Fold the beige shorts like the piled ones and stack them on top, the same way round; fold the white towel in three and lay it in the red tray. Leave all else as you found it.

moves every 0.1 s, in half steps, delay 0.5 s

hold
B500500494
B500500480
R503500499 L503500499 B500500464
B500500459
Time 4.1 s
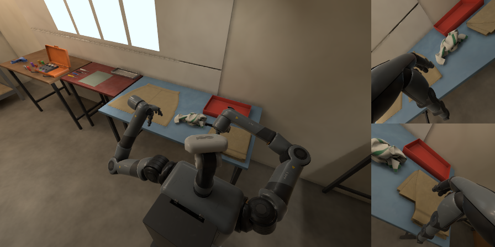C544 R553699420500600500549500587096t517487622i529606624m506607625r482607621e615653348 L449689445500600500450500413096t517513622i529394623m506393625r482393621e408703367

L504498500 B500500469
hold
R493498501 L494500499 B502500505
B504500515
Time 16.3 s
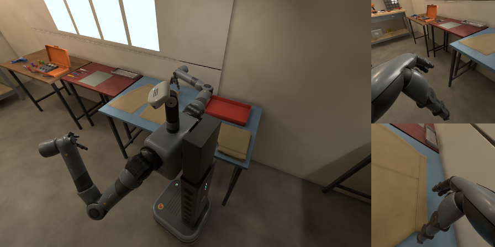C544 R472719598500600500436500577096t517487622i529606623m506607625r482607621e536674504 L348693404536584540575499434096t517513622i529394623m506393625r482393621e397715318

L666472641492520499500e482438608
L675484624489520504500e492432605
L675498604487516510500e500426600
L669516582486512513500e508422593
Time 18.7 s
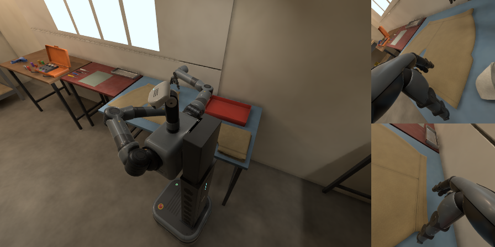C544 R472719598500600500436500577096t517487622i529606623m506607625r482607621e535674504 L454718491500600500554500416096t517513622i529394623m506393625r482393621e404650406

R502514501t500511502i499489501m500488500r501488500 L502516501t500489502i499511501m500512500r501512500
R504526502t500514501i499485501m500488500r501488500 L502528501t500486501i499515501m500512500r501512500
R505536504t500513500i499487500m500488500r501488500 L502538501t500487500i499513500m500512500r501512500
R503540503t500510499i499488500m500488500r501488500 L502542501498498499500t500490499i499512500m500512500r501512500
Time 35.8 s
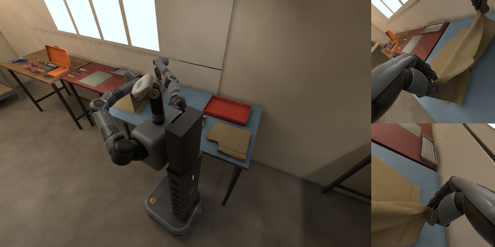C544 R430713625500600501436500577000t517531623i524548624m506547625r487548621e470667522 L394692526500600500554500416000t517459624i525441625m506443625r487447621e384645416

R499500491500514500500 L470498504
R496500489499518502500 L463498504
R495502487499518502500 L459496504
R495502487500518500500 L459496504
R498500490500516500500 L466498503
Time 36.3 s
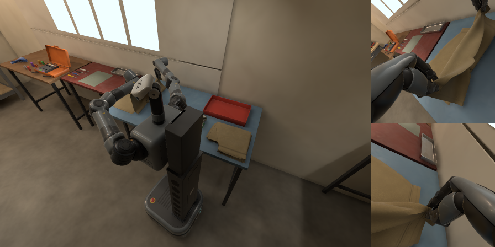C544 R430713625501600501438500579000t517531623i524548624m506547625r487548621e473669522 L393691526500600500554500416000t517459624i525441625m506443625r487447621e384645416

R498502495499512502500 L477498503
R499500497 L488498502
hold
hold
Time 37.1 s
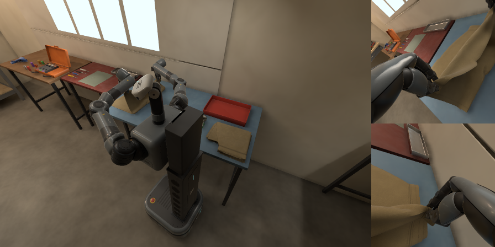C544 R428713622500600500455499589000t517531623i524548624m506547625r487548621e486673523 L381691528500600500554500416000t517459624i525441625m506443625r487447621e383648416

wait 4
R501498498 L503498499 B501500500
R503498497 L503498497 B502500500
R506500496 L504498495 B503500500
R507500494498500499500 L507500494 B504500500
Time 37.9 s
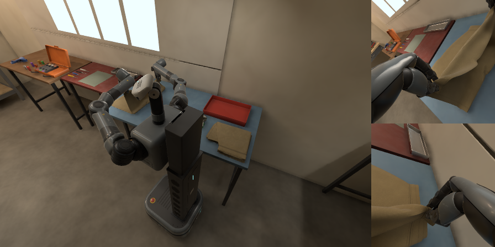C544 R429713622500600500455499589000t517531623i524548624m506547625r487548621e486673523 L380691528500600500554500416000t517459624i525441625m506443625r487447621e382648416

R509500493 L509500493 B505500500
R510500491 L509500493 B506500500
R512498492 L510498491 B507500500
R515498491e523506497 L514498488 B508500500
R517500490 L516498489 B509500500
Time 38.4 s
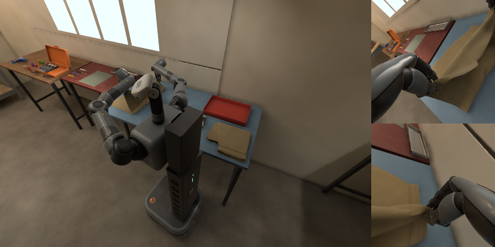C544 R429713621500600500455499589000t517531623i524548624m506547625r487548621e487673523 L380690528500600500554500416000t517459624i525441625m506443625r487447621e382647416

R518500488 L516500487 B510500500
R518500488 L518500488e497488492 B511500500
R521500487 L519498486 B512500500
R522500485 L522498485 B513500500
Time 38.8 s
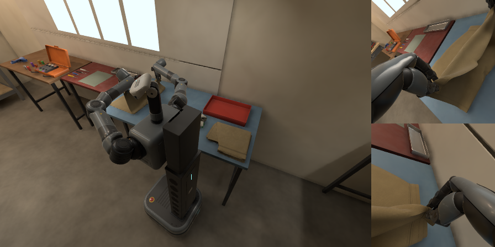C544 R429713621500600500455500589000t517531623i524548624m506547625r487548621e489673525 L381691528500600500554500416000t517459624i525441625m506443625r487447621e378647416

R524498484 L522498484 B513500500
R524498484 L522498484 B514500500
R525500482 L525498482 B514500500
R527500483 L527500483 B515500500
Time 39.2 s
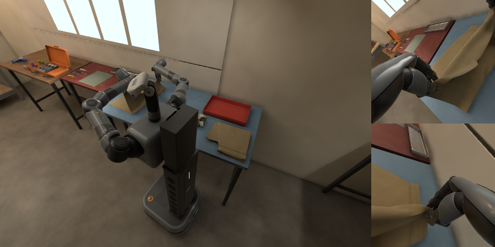C544 R429713621500600500455500589000t517531623i524548624m506547625r487548621e491673526 L381691528500600500554500416000t517459624i525441625m506443625r487447621e373645417

R529500484 L525500482 B516500501
R527498483 L526498481 B516500501
R528500481 L526498481 B516500500
R530498480500502500500e533460484 L528498480 B517500500
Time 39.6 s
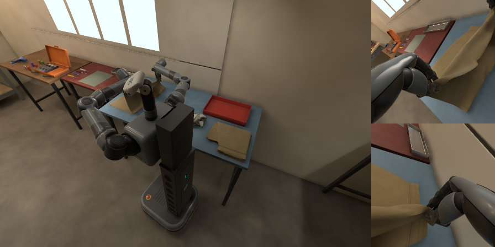C544 R429713621500600500455500589000t517531623i524548624m506547625r487548621e495671528 L381691528500600500554500416000t517459624i525441625m506443625r487447621e367644418

R532498481e529452482 L530498480 B517500500
R529500482 L528500481 B517500500
R529500482 L528500481 B517500500
R529498482 L528498481 B517500500
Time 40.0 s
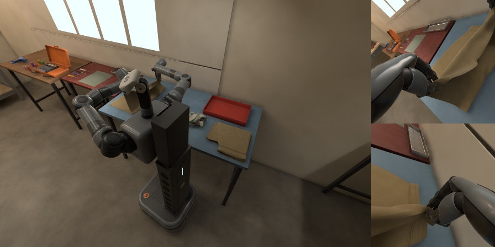C544 R429714621500600500455500589000t517531623i524548624m506547625r487548621e497667529 L381691528500600500554500416000t517459624i525441625m506443625r487447621e360643420

R530498480 L528498480e502488496 B516500500
R528498480 L528498480e502488496 B516500500
R528498480 L528500480e503492499 B516500500
R528498481 L528500481 B516500500
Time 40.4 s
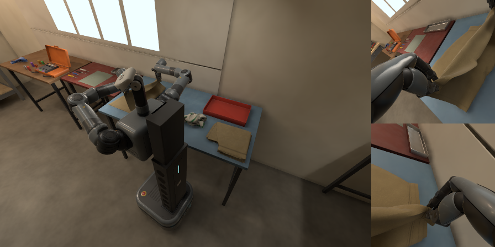C544 R429714621500600500455500590000t517531623i524548624m506547625r487548621e497657530 L381691528500600500554500416000t517459624i525441625m506443625r487447621e353642424

R527498483 L525500482 B516500500
R526500485 L525498482 B516500500
R527500483 L525498482 B515500500
R524498484 L524498484 B514500500
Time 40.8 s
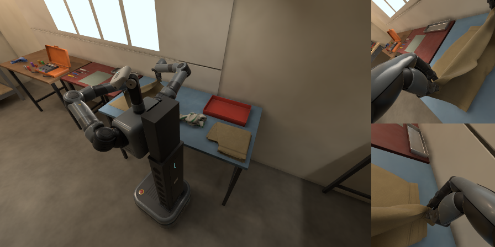C544 R429713621500600500455500589000t517531623i524548624m506547625r487548621e493644529 L381690527500600500554500416000t517459624i525441625m506443625r487447621e347640427

R524498484 L524498484 B513500500
R522498485 L522498485 B513500500
R519498486 L520500485 B512500500
R519500486 L519500486 B511500500
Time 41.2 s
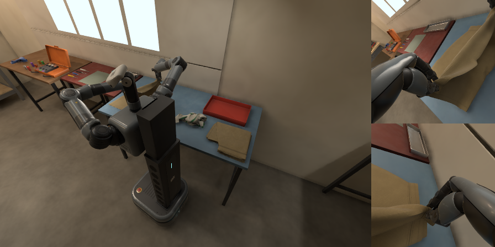C544 R429713621500600500455500589000t517531623i524548624m506547625r487548621e485634528 L381691527500600500554500416000t517459624i525441625m506443625r487447621e341639430

R518500488 L518500488 B510500500
R516500489 L516500487 B510500500
R515498491 L513498490 B509500500
R512498492 L512498492e504490500 B507500500
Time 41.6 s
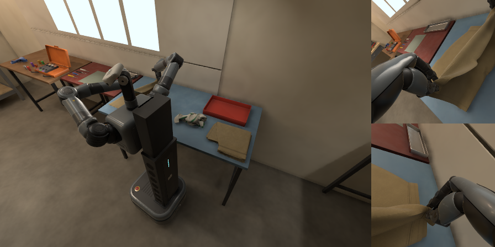C544 R429713621500600500455500589000t517531623i524548624m506547625r487548621e479628528 L381690527500600500554500416000t517459624i525441625m506443625r487447621e337638434

R510500491 L512500492 B506500500
R510498491 L510498491 B506500500
R509498495 L507498494 B505500500
R503500497 L503500497 B503500500
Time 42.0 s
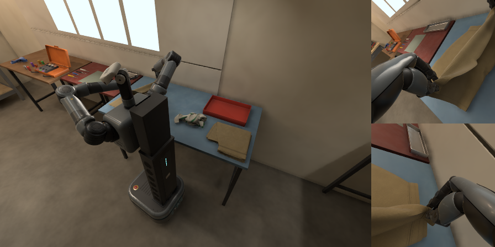C544 R429714621500600500455500589000t517531623i524548624m506547625r487548621e475625528 L381691527500600500554500416000t517459624i525441625m506443625r487447621e333638437

R502500496 L503500497 B502500501
L503498497
hold
hold
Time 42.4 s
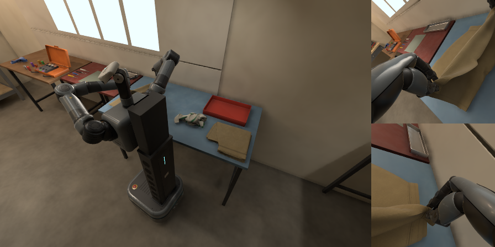C544 R429713621500600500455500589000t517531623i524548624m506547625r487548621e473623528 L381691527500600500554500416000t517459624i525441625m506443625r487447621e332637438

hold
hold
hold
hold
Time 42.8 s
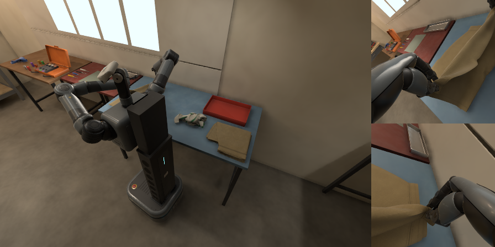C544 R428713621500600500455500589000t517531623i524548624m506547625r487548621e472623528 L381691528500600500554500416000t517459624i525441625m506443625r487447621e331637439

L498500499
R497500503499500497500 L489500506499500497500
R491502507498498495500 L477502514498500495500
R482506512495496491500 L462504523497500492500
R480510515494496489500 L451508527496500489500
R479512517493496486500 L448512530494500489500
R478510516493496486500 L450514531494500489500
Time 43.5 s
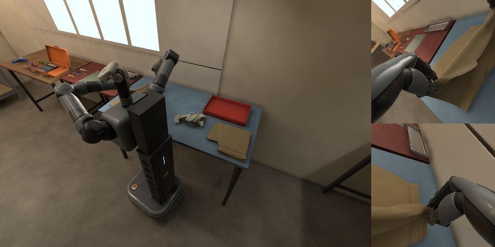C544 R428713621501600500455500589000t517531623i524548624m506547625r487548621e472623528 L380691528500600500554500416000t517459624i525441625m506443625r487447621e331637439

R478512515493494486500 L451516529494500489500
R481512514493494486500 L451520527495500487500e495520502
R481514514493496486500 L453524528495500487500
R483514514493496486500 L453526528494500489500
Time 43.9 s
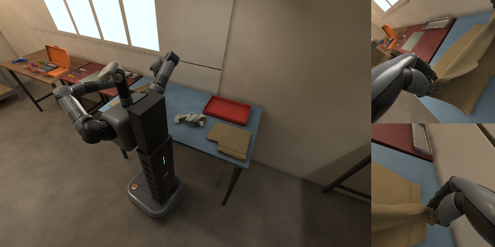C544 R425715624508600496453507588000t517531623i524548624m506547625r487548621e472627532 L372692533507600497554493416000t517459624i525441624m506443625r487447621e328640438

R486516513495496487500e498594530 L454530526494500489500
R484518511495496487500 L457536525495500487500
R488518508493496486500 L460540522495500487500
R484516506492494488500 L463542519496500489500
